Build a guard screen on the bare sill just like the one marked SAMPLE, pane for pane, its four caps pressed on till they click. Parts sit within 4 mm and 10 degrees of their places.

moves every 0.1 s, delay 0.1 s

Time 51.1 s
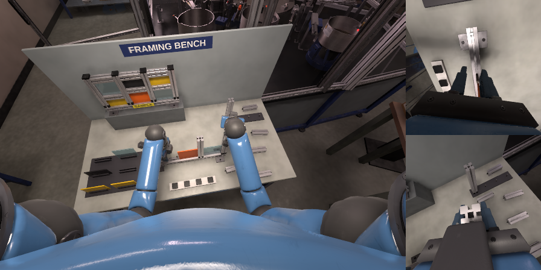C560 R533666371510571570599500486034e551650257 L453701335500600500514500599031e447650256

hold
hold
B500501501
B499505510
B496513526
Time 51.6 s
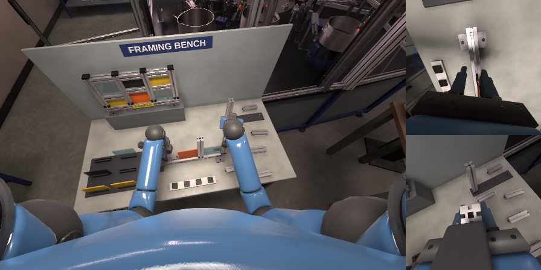C560 R533666370509571570599500486034e550650257 L453701335500600500514500599031e446650255

R498498499500500499500 B492522542
B489529554
B488532561
B489532561
B490529555
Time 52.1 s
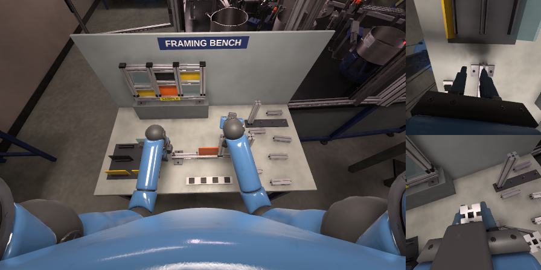C560 R534666370510571570599500486034e549650258 L453701335500600499514500599031e446650254

R504500499 B492522544
B495513529
hold
hold
hold
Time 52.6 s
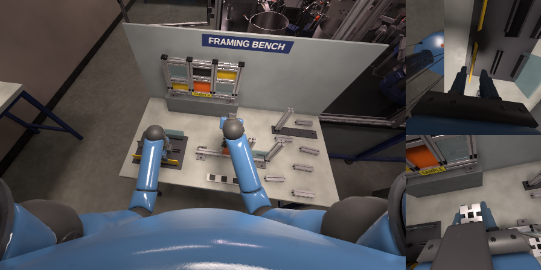C560 R533666371510571570599499486034e552650258 L453701335501600500514500599031e448651257

hold
hold
hold
hold
hold
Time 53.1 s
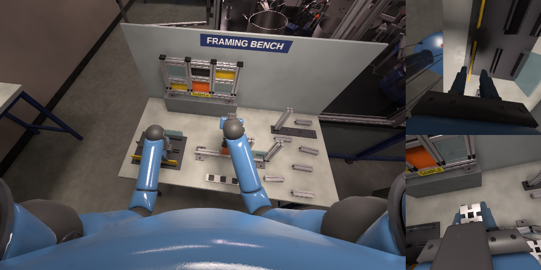C560 R533666370510571570599500486034e551650257 L453701335500600500514500599031e448650256

hold
hold
R488498495 L492499499
R475496487 L483498497
R470497476 L485503497
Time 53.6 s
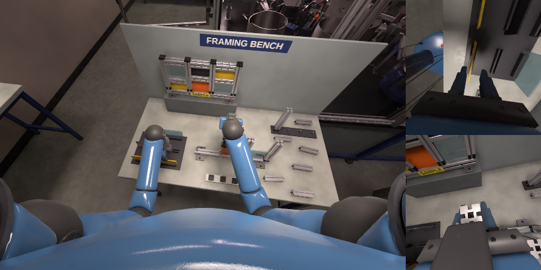C560 R529666369510571570599500486034e550650256 L450700335500600500514500599031e446651255

R472499469 L493509498
R482503468 L498507499
R494507473
R504510484
R509511494
